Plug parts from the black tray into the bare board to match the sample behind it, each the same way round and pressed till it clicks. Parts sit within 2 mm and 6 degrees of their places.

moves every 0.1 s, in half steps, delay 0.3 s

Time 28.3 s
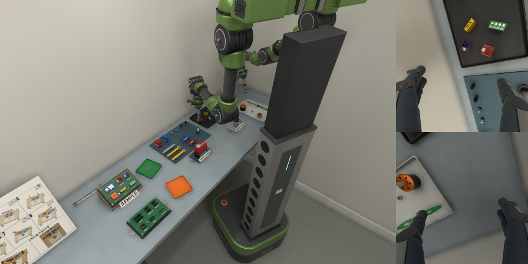C541 R579743662500600500456500590126t500425646i512574647m488574647e607656605 L493742586479588543539548421126t500575645i512426647m488426647e536684498

R502498498 L502498498
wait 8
R502496498 Lt500499500i500501500m500501500
R499492506504500501500 L498498498502492502500t500491500i500509500m500509500
R497484519509502505500 L496498499503482506500t500488500i500512500m500512500
R494466541520502509500 L490496498507464509500t500489500i500511500m500511500
R493446560528504514500 L485494496512446514500t500489500i500511500m500511500
R493420576539506518500 L483490494517428516500t500489500i500511500m500511500
R496402583546506521500 L483486496521416517500t500489500i500511500m500511500
R502384583550508523500 L486480502524408513500t500489500i500511500m500511500
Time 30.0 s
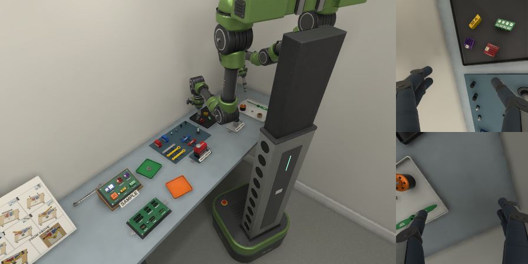C541 R578739667496600508457491590126t500425646i512574647m488574647e608658603 L491742586469585541549552430103t500561646i512440647m488440647e537684497

R507374576552506522500 L489476508528404510500t500489497i500511496m500511496
R514362563554508522500 L494474517531402503500t500489493i500511492m500511492
R518354552554508522500 L500472526534402499500t500488486i500513485m500513485
R526346537554508520500 L512472537535404493500t500488486i500512487m500512487
R530340524554506520500 L522474541538404486500t500489491i500511492m500511492
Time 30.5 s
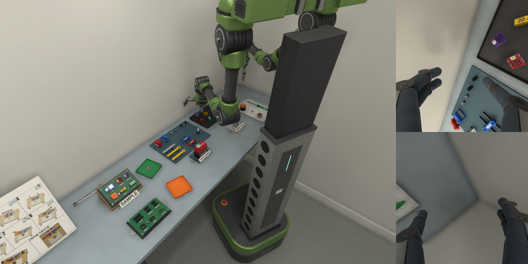C541 R578716684483590541465456583126t500425646i512574647m488574647e614665596 L487738587440576525573565479067t500543643i512459643m488459643e537684495

R538336508551506519500 L536476549539406480500t500489496i500510497m500510497
R542332494551506519500 L545478554541406476500t500497498i500501499m500501499
R545332479551506519500 L558478562540408470500t500487493i500510496m500510496
R548334467551508519500 L571478568541410463500t500496498i500502499m500502499
R550338454549508517500 L585476578540414456500t500488495i500509497m500509497
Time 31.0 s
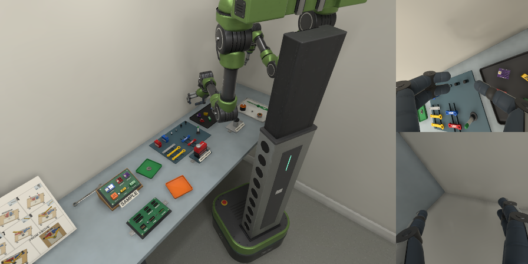C541 R584684690474566571477425562126t500425646i512574647m488574647e620671589 L492733596438578502570555545035t500527630i512475631m488475631e535683502

R550344444547506515500 L593476583541418449500t500503504i500499502m500499502
R549358438545506514500 L595474583537426448500t500496500i500504500m500504500
R545378439538504510500 L590474575533436451500t500506504i500497502m500497502
R535408448529504508500 L571476558525452462500t500504502
R522436460521502505500 L551482541518466473500
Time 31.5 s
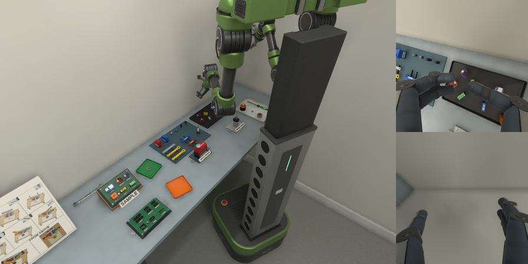C541 R593651682472536589489407534126t500425646i512574647m488574647e625676581 L508729611465594495539519590022t500519628i512480629m488480629e534682513

R513464476513502504500 L528490522510482484500
hold
hold
hold
hold
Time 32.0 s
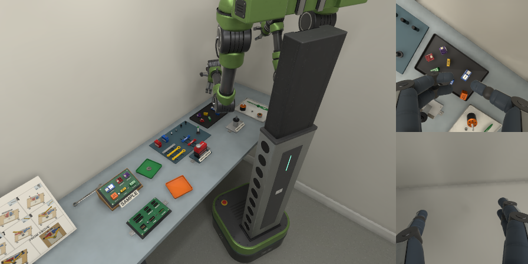C541 R598638675473521594494402520126t500425646i512574647m488574647e627678577 L519726620484599501519502598028t500523629i512478630m488478630e535681517

hold
hold
R499498496 L501498496
R499498494 L501496494
hold
L499498496
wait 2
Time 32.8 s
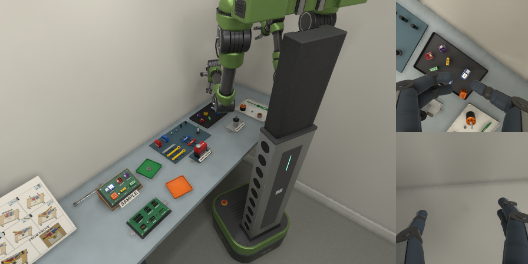C541 R598637675473521594494402520126t500425646i512574647m488574647e627678576 L519726620484599501519502598028t500523629i512478630m488478630e535681516

B500498504
B499491516
R502498498 B499481534
B499472550
B500466562
B499462568
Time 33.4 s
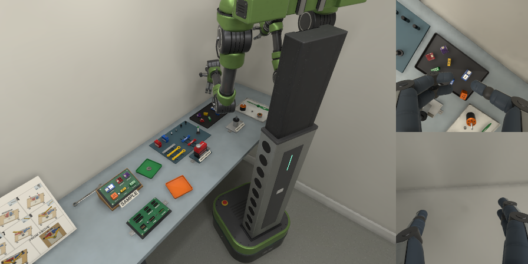C541 R593637676469521593493402519126t500425646i512574647m488574647e627678579 L516726617484599500514502599028t500523629i512478630m488478630e537681515

B499462569
B499465563
B500471553
B500479539
B500489521
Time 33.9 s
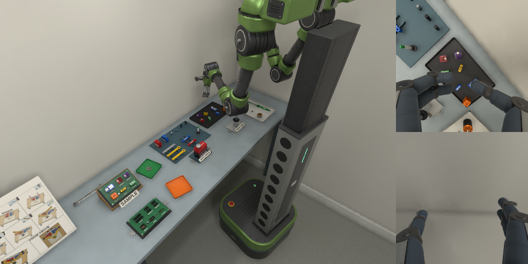C541 R571637680448521583489402518126t500425646i512574647m488574647e624678593 L510726605484599497491502600028t500523629i512478630m488478630e552681510

hold
hold
hold
hold
hold
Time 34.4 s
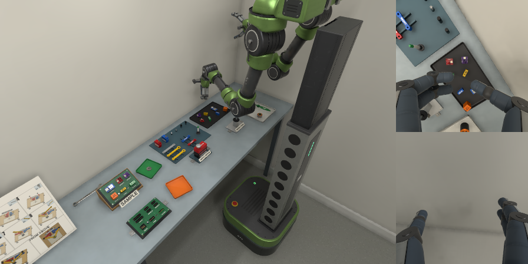C541 R562637680442521579488402517126t500425646i512574647m488574647e623678597 L507726601485599495484502599028t500523629i512478630m488478630e557681509

hold
hold
hold
hold
hold
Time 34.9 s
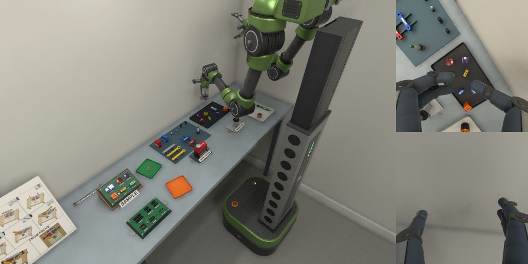C541 R563637680442521579488402517126t500425646i512574647m488574647e623678597 L507726601485599495484502599028t500523629i512478630m488478630e557681509

R501504496 L502504498
R502518498e500518500 L502518498e498518502
R502538498e500536500 L502538498e498536502
R502556498e502552498 L502556498e498552502
R500564498e503558495 L500564498e498556502
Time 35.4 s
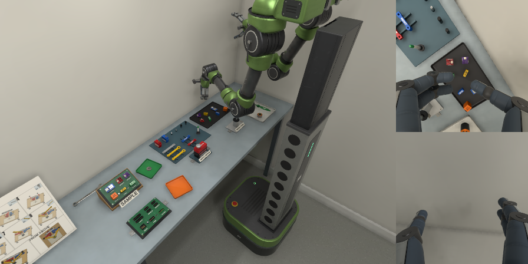C541 R562638680442521579488402517126t500425646i512574647m488574647e623678597 L507727601485599496484502599028t500523629i512478630m488478630e557682509

R500562498e503558495 L500562498e498556502
R502554498e500556500 L500556498e498556502
R501540496e491552509 L502542498e498556502
hold
R502508498
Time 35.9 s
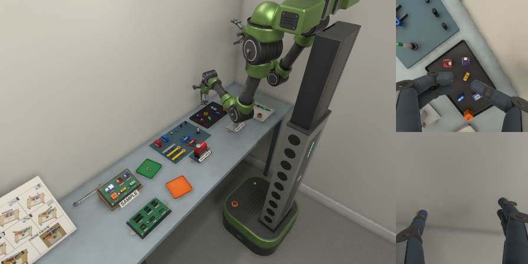C541 R562650680442521579488402517126t500425646i512574647m488574647e624689596 L507739601485599495484502599028t500523629i512478630m488478630e557692509

hold
R502500498
hold
hold
L500502498
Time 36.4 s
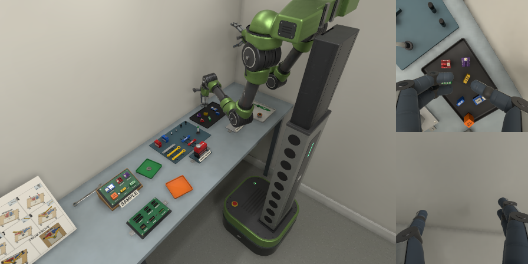C541 R562653680442521579488402517126t500425646i512574647m488574647e623693597 L507742601485599496484502599028t500523629i512478630m488478630e557697509

L496510499502498498500
L490524500501494494500
L482546501504486487500
L474566502505480481500
L470578503505478479500
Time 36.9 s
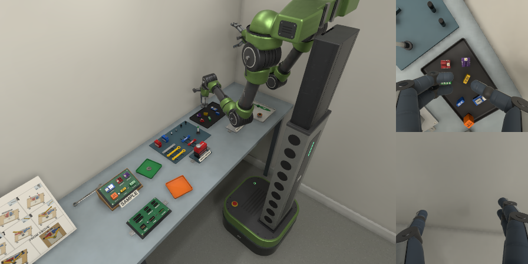C541 R562653680442521579488402517126t500425646i512574647m488574647e623694597 L506743601486599496483502599028t500523629i512478630m488478630e557697509

L472578502503480479500
L480564501502484486500
L490546500
L496524499502496498500
L500510498
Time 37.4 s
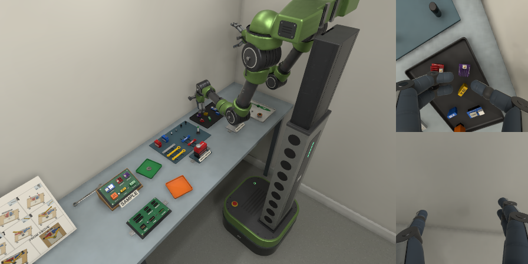C541 R562653680442521579488402517126t500425646i512574647m488574647e623694597 L501758602500600497470503595028t500523629i512478630m488478630e552696513

hold
hold
hold
hold
hold
hold
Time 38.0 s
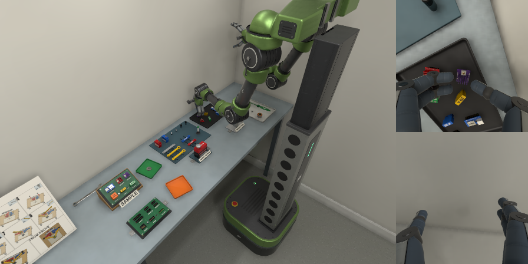C541 R562653680442521579488402517126t500425646i512574647m488574647e623694597 L501761602501600497469503595028t500523629i512478630m488478630e552696514

hold
hold
L500498500
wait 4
L502510498
L502522498
L502532498500502500500
L500532498
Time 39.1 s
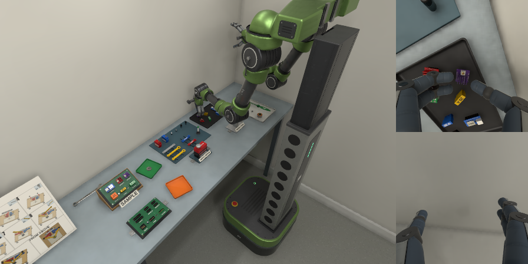C541 R562653680442521579488402517126t500425646i512574647m488574647e623694597 L501761602501600497469503595028t500523629i512478630m488478630e552696514

L500526500
L500518498
L500510500
L502504498
hold
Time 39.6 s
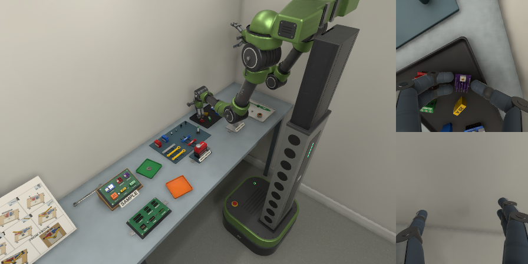C541 R562653680442521579488402517126t500425646i512574647m488574647e623694597 L501767602501600497470503595028t500523629i512478630m488478630e551695515

hold
Lt500495500i500505500m500505500
hold
Lt500495500
Lt500495497i500503498m500503498
Lt500484489i500511494m500511494
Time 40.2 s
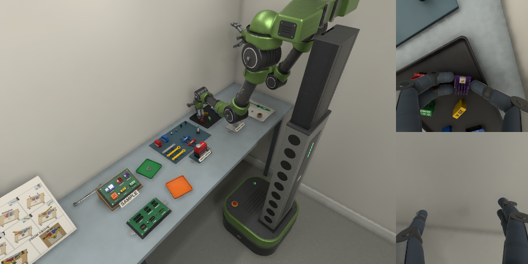C541 R562653680442521579488402517126t500425646i512574647m488574647e623694597 L501767602501600497470503595023t500521630i512481631m488480631e551695515

Lt500476481i500519489m500519489
Lt500475480i500521488m500521488
Lt500480485i500518491m500518491
Lt500479485m500519491
Lt500479484i500519490m500519490
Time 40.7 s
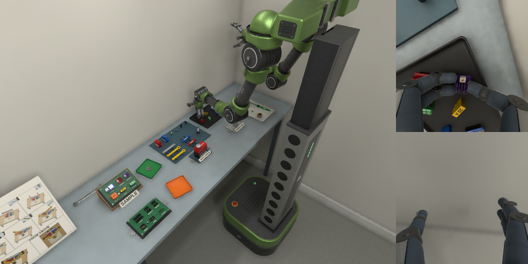C541 R563653680442521579488402517126t500425646i512574647m488574647e623694597 L501767603501600497470503595014t500515625i512484628m488484628e551695515

L502502498
L502500498
L502494498
L502488498
L502482498
L502478498
L502480498
hold
